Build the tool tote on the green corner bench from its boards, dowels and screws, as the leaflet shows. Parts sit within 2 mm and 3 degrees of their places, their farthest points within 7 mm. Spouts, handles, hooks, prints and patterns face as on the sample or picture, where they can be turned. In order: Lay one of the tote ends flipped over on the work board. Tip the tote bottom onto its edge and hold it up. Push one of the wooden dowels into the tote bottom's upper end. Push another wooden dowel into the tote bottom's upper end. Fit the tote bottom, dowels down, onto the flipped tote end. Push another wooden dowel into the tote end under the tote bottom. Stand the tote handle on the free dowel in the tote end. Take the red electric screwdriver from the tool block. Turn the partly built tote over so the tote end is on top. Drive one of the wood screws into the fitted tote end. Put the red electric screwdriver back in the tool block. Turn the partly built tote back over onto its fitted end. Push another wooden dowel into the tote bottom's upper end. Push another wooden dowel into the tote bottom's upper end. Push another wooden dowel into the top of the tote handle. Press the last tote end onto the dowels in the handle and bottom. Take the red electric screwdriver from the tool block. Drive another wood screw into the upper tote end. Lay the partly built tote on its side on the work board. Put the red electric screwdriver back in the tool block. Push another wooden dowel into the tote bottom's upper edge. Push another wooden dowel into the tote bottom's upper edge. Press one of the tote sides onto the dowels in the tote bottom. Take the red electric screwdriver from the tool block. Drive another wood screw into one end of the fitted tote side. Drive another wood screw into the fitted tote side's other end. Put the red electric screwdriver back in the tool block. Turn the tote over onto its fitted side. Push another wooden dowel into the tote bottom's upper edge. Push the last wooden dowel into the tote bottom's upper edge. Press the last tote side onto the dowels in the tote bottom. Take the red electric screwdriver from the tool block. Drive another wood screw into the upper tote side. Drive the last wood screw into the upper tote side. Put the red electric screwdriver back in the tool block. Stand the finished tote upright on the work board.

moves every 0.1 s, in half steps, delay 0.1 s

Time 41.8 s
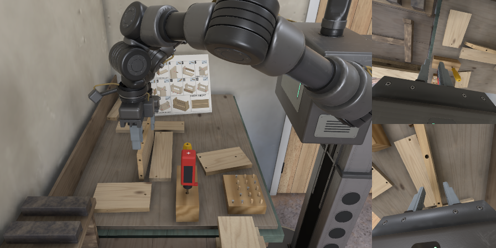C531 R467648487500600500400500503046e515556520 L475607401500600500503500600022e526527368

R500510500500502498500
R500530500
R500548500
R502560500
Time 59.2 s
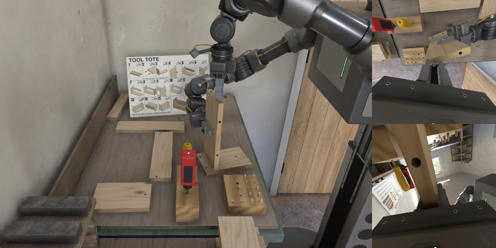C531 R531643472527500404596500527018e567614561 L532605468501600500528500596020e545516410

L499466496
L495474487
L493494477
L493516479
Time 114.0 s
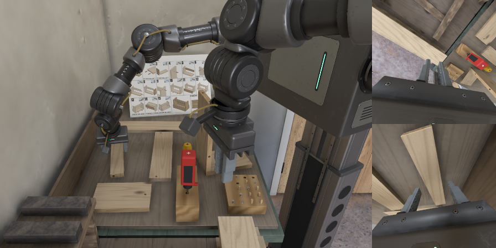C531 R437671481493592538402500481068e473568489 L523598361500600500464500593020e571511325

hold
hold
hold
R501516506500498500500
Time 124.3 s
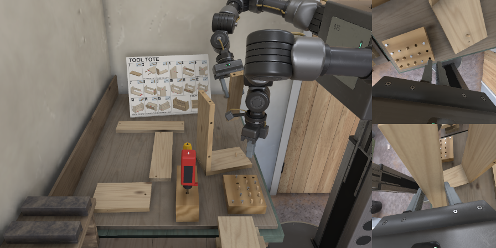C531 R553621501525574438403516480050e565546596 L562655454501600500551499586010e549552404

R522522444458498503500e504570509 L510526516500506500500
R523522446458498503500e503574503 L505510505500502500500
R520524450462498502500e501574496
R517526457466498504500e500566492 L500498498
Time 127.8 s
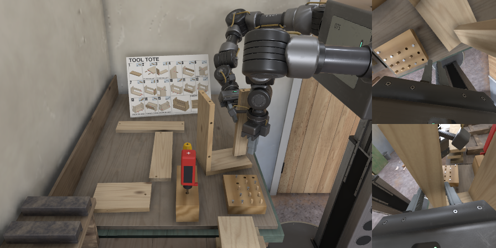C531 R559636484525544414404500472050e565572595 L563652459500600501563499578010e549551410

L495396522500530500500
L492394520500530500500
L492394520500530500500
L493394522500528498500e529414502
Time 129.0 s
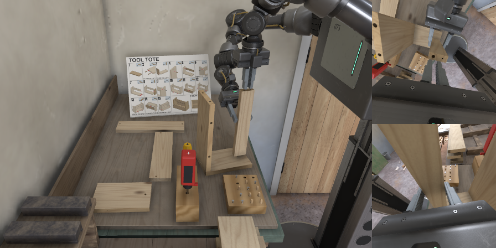C531 R559636484525543413404499472050e565572595 L557603482500600500596500529010e563511422

L498526500
R500508500 L499526496
R500512500 L500530498
R500510500 L500536500
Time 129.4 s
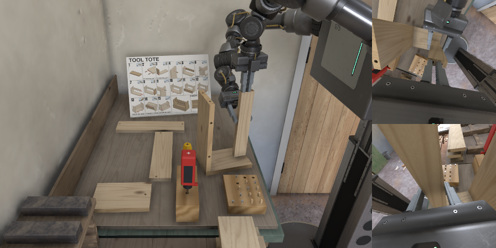C531 R559637484525544414404500472050e565573595 L557607483500600501596500528010e562513425

R500506500 L500540498500500498500
R500500500500500500500
hold
R500500500 L500528498
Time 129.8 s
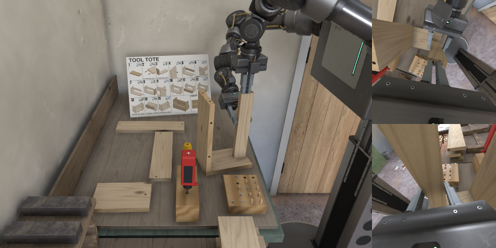C531 R559639484524544414404500473050e565574594 L557608483500600501596500528010e561515425

L500522498
R500498500 L500514498
R500496500 L502504498
hold
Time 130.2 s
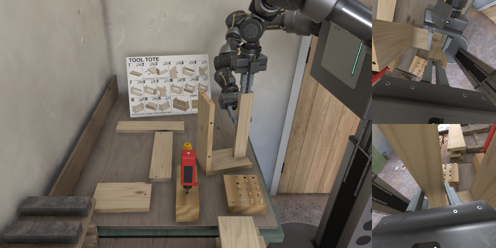C531 R559639484524544414404500473050e565574594 L557608483500600500596500528010e561515425

L502502498
hold
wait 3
R502498500500500500516
R502500500
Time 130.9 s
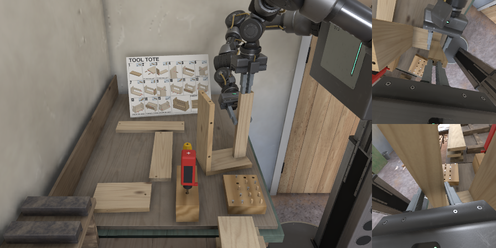C531 R559638484525544414404500472050e565574594 L557608483500600501596499528010e561515425

hold
hold
R500502500
hold
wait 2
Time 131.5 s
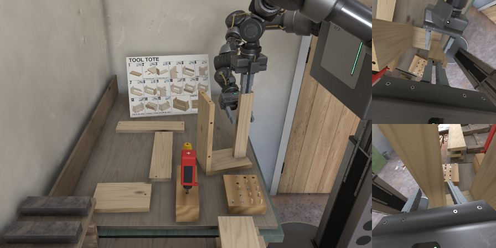C531 R559638484525544414404500472066e565574594 L557608483500600500596500528010e561515425

hold
R495492515 L500494500
R491482533 L500486500
R487478542 L500478500
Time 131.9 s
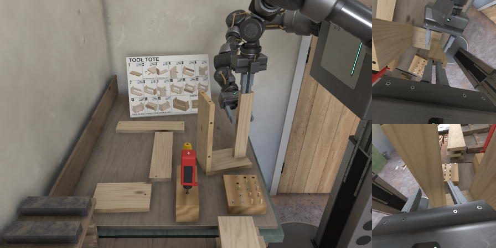C531 R558638486524544414404500473066e565573595 L557607483501600500596499528010e561514425

R489480541 L500478500
R494486526 L500486500
hold
L500500498
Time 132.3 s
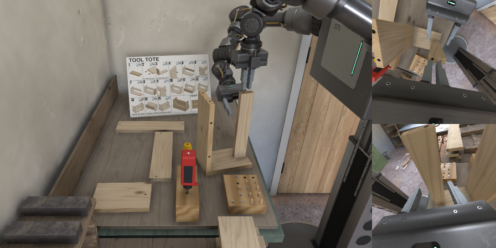C531 R556634493524544414404500473066e569569600 L557604483500600500596499528010e562512424

hold
hold
hold
R502500500500500500480 L491502488500494500540
L479504472500484500540
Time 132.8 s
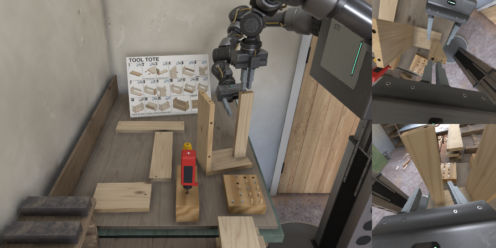C531 R556634492525544414404500472066e569569600 L557604483501600500596499528010e563512424

L465508453500474500540
L455512438500466500536
L448514432500462500500
R496500499 L448514432500462500500
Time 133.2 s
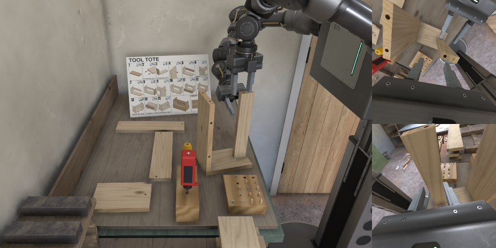C531 R556634492525544414404500472046e569569600 L551605475501600500590499543057e560514417

R480504502494500499500 L448512432500462500500
R458510503487500497500 L448512434500462500500
R429516504478500493500 L446512432500460500500e495510450
R407520505471500490500 L446514432500460500500
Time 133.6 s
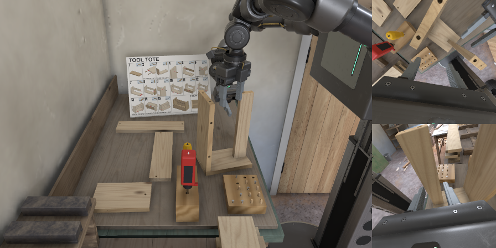C531 R553635493525540412404500473046e569571599 L540608461501600501576499565065e558517405

R395524507467502491500 L448514432498462500500
R391524506465502491500 L448514432498462500500
R391524506465502491500 L448512432500460500500
R398522504467500491500 L447512430500460500500
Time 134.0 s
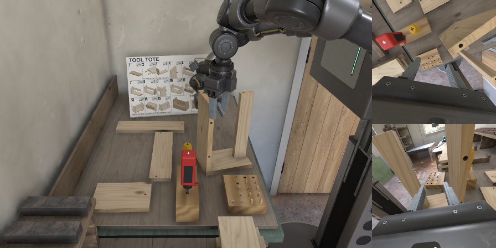C531 R532639494527519406404500473046e564584589 L529611447501600501555499584065e557520396

R431516493476502493500 L450514431500462500500
R464508484487502495500 L448512432500462500500
R488502484 L450512431498462500500
R498500492498500500500 L450512433498462500500
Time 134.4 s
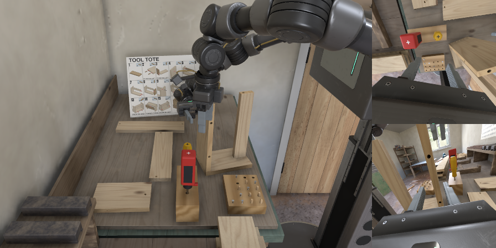C531 R517643493527501404404500473046e561598574 L518614433501600501530499596065e556525388

L453514437498464500500
L454520443500466500500
L469530462500478500500
L483534479500488502500
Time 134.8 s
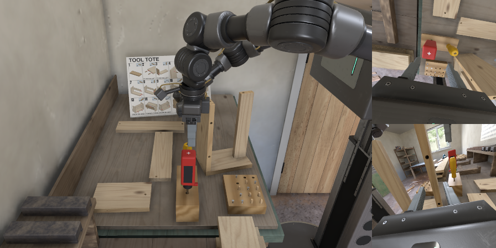C531 R517643493527500404404500473046e561599572 L509616422501600501507499600065e555529385

L497524495
hold
hold
hold
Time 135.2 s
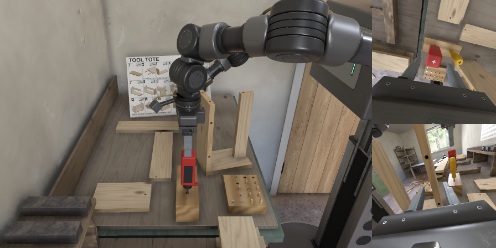C531 R517643492527500404404500473046e561599572 L506621418500600501499499600065e555533384

hold
hold
R506500480
R512500462500500498500
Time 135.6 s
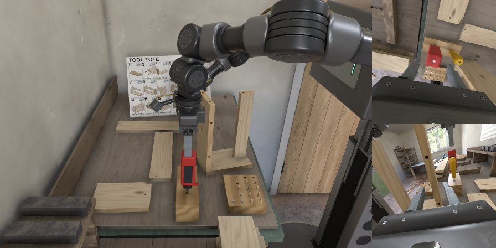C531 R517643492527500404404500473046e561599572 L506621418500600501499499600065e555533384

R516502445
R517500441
R517500439
R517500441
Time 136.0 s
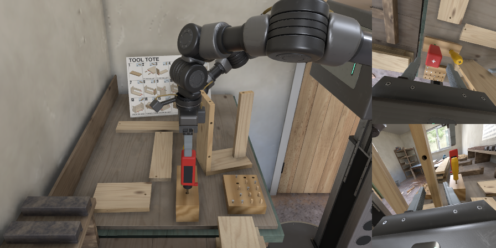C531 R519643484527500404404500473046e560600570 L506621418500600501499499600065e555533384

R518500445
R516500453
R510500471
hold
